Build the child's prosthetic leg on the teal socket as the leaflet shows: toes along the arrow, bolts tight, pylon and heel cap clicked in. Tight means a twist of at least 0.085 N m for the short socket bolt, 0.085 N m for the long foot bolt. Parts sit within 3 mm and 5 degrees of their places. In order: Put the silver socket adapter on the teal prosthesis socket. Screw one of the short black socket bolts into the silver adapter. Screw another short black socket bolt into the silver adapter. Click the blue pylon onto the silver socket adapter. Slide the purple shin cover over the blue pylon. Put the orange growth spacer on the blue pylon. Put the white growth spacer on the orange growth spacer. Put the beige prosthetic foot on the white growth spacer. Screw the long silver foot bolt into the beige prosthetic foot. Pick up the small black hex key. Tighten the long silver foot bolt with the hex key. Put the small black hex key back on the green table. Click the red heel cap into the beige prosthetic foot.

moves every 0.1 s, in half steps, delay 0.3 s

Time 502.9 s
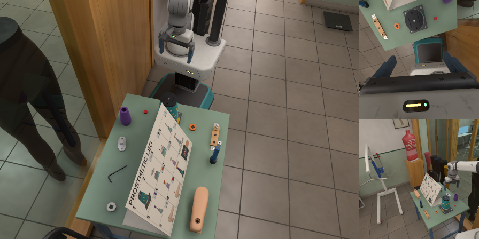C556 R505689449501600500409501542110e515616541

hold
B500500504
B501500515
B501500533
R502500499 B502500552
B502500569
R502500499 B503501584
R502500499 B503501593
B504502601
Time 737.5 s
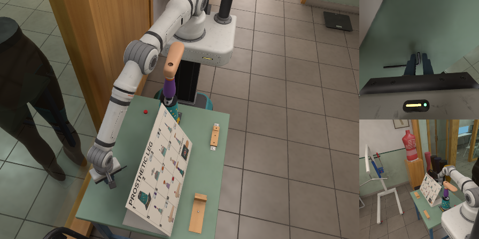C556 R440779354500600500417500445014e475663420

R515452577500488500500
R522458600500482500500
R526466615501480498500
R529472620501480498500
R534480621502478500500
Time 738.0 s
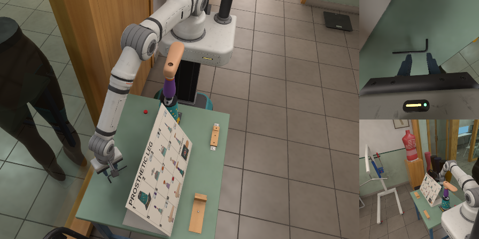C556 R442771364499600500420499440034e474645422

R538486621502478500500
R541492620502478500500
R543494619502480500500
R547500618501480498500
R553506615501478498500
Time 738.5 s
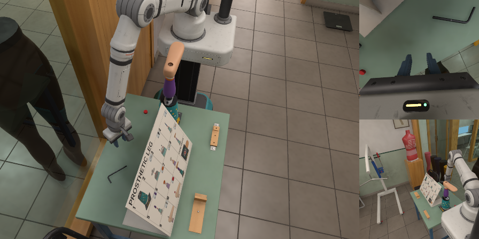C556 R450764395500600500433499426034e473621431

R556514612500478500500
R559520605500480500500
R557526591502484500500
R548532571502486500500
R534528545
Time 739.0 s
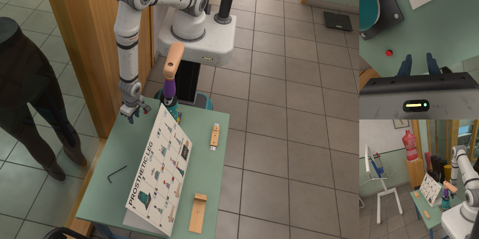C556 R462765426500600500449499414034e471613437

R518520524500496498500
R507510511
hold
hold
R498506500500500500496
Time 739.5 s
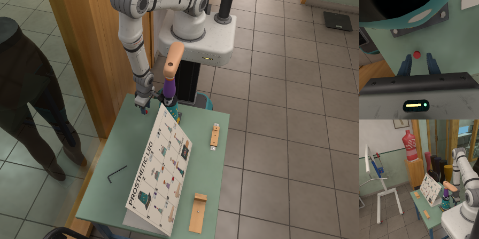C556 R473771443500600500458500409034e468619435

R497514503
R495522505
R496526507
R497522505
R498514500
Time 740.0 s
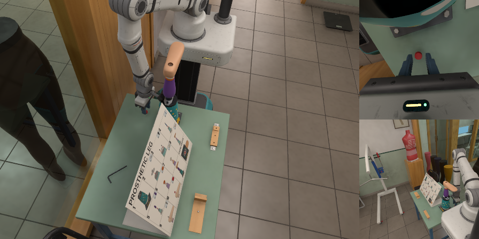C556 R473773443500600500458500409030e467621435

hold
hold
R500500502500500502470
hold
R500500500500500500500
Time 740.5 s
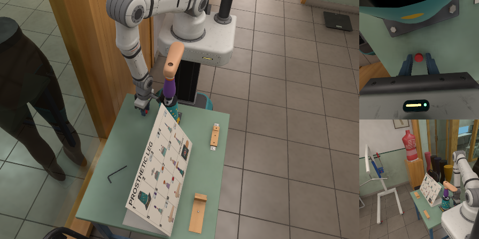C556 R472778444500600500458500409030e465626434

hold
hold
hold
hold
hold
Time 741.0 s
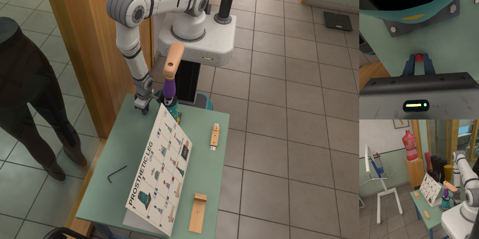C556 R472778444500600500458500409018e465626434

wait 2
R500492502
R500480502500502500500
R500454500500506500500
R498426499500512500500
R498402500500522500500
R496388499500532500500
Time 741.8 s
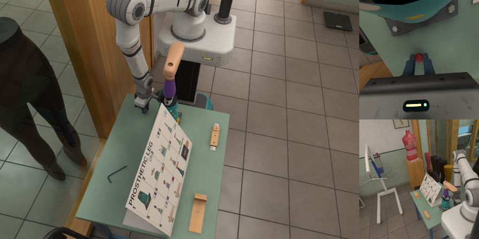C556 R472775445500600500457500410018e465624434

R491380498502536500500
R489378497502538500500
R486378495500540500500
R486380495500540500500
R486380491502540500500
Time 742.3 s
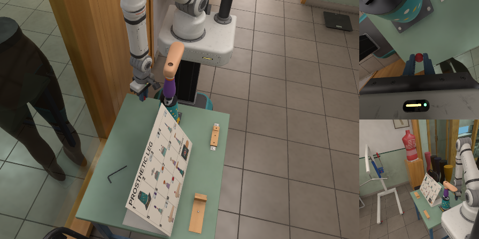C556 R471747444500600500436500423018e474598447

R487378489502540500500
R492378485500540500500
R500380484500540500500
R513384478500540500500
R529388474502540500500
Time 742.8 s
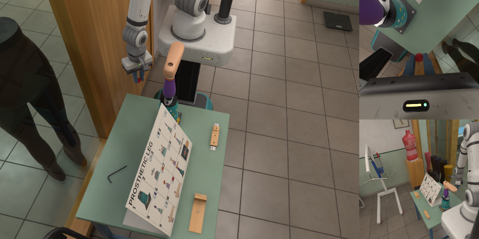C556 R467714441500600500413500451018e492573471

R549396472502540500500
R565408472500540500500
R584424471500538500500
R595442475500538500500
R591468478500532498500
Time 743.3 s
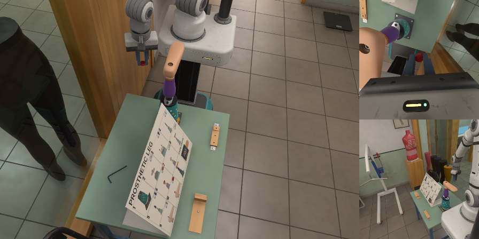C556 R475685435500600500401500486018e510563492

R580492481500526498500
R554506487500516498500
R531512492500508498500
hold
R504504499
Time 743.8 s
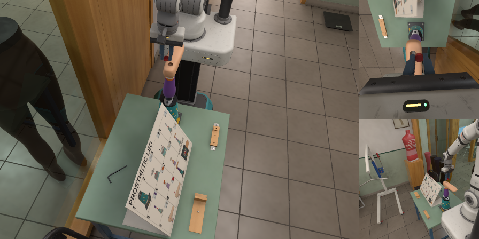C556 R498675430499600500401499515018e519561503

hold
hold
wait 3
R500504502
R499510504
R499518506
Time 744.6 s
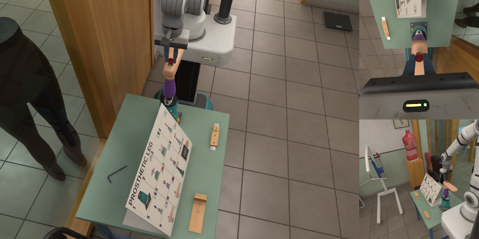C556 R500676429500600500401500517018e519561502

R499520506
R501518504
R500512502
R500508502
R500506500
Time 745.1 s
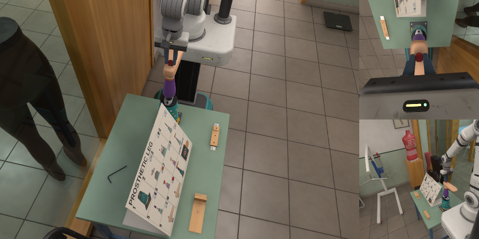C556 R500680430500600500401500517018e519561500

hold
hold
hold
R500500500500500500510
R500500500500500500504
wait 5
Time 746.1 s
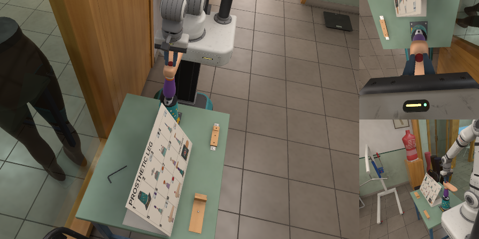C556 R500682431500600500401500517018e519562499

hold
R500498500
R498492500
R498490500500500500478
R500492500
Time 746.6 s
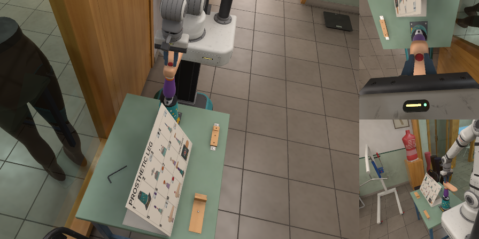C556 R500682431500600500401500517022e519562499

hold
R500500500
hold
hold
hold
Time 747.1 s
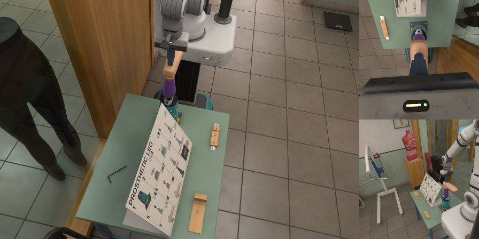C556 R500680431500600500401500517000e519561500

R500502500
R500506500
R500512500
R500516500
R500516500
R500520500
hold
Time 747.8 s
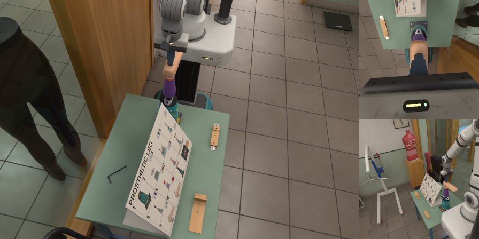C556 R500681431500600500401500517000e519562499

hold
hold
R500510500
R500502500
R500484500
R500462500500500502540
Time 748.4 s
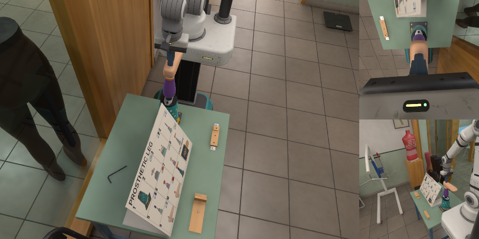C556 R500681431500600500401500517000e518562499

R500440502499500502540
R500432502500500500540
R498428500500500500540
R498432499500500500540
R500446500500500500540
